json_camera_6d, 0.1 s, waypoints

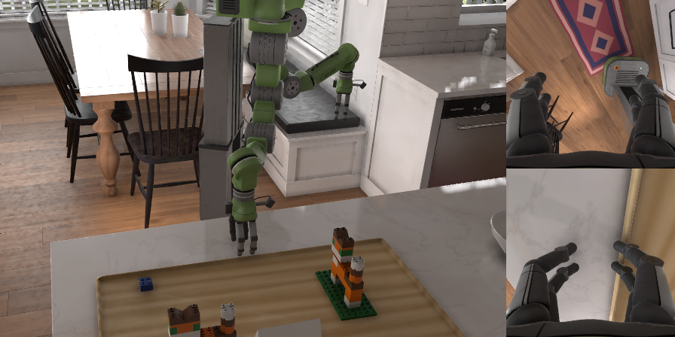R -31 212 1667, -4 89 45, 27 44 -86, 54, tips 18 -28 147, 18 42 149, -18 42 149, -18 -28 146. L 387 -253 2507, -3 89 46, -20 44 -87, 126, tips 18 74 147, 18 -74 147, -18 -74 147, -18 74 147. Base. Camera 982, 3 -89 -46
{"right": {"position": [-0.031, 0.212, 1.667], "rotation": [0.962, -0.091, 0.256, 0.270, 0.442, -0.855], "gripper": 0.054, "thumb": [0.018, -0.028, 0.147], "index": [0.018, 0.042, 0.149], "middle": [-0.018, 0.042, 0.149], "ring": [-0.018, -0.028, 0.146]}, "left": {"position": [0.387, -0.253, 2.507], "rotation": [0.979, 0.120, -0.164, -0.201, 0.443, -0.874], "gripper": 0.126, "thumb": [0.018, 0.074, 0.147], "index": [0.018, -0.074, 0.147], "middle": [-0.018, -0.074, 0.147], "ring": [-0.018, 0.074, 0.147]}, "base": [0.000, 0.000, 0.000]}

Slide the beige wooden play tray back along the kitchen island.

{"right": {"position": [-0.039, 0.165, 1.678], "rotation": [0.963, -0.095, 0.254, 0.269, 0.446, -0.854], "gripper": 0.040, "thumb": [0.018, -0.027, 0.146], "index": [0.018, 0.028, 0.147], "middle": [-0.018, 0.028, 0.147], "ring": [-0.018, -0.028, 0.146]}, "left": {"position": [0.387, -0.253, 2.507], "rotation": [0.979, 0.121, -0.163, -0.200, 0.441, -0.875], "gripper": 0.126, "thumb": [0.018, 0.074, 0.147], "index": [0.018, -0.074, 0.147], "middle": [-0.018, -0.074, 0.147], "ring": [-0.018, 0.074, 0.147]}, "base": [0.000, 0.000, -0.001]}
